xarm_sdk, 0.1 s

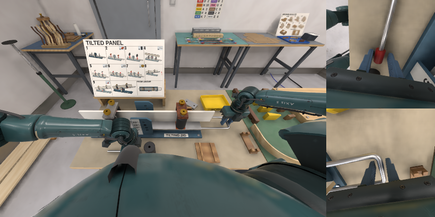R 345 -445 41, 3 0 -100, -25 -97 -1, 25. L 330 60 14, 0 -5 -100, 97 -26 1, 35. Base. Head -15 49. Camera 105 -20 551, 64 -17 -75, -26 -97 0
right.set_servo_cartesian([345.2, -445.1, 40.9, -179.5, -1.4, -14.2])
right.set_gripper_position(194)
left.set_servo_cartesian([330.5, 59.9, 14.1, 179.5, 2.8, 75.0])
left.set_gripper_position(269)
base.move(0.0, 0.0, 0.0)
head.move(-14.9, 48.7)

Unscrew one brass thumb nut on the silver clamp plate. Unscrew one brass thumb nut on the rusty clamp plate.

right.set_servo_cartesian([342.8, -445.1, 40.0, -179.6, -1.1, -14.4])
right.set_gripper_position(322)
left.set_servo_cartesian([330.4, 59.5, 14.0, 179.4, 2.7, 74.9])
left.set_gripper_position(321)
base.move(0.0, 0.1, 0.0)
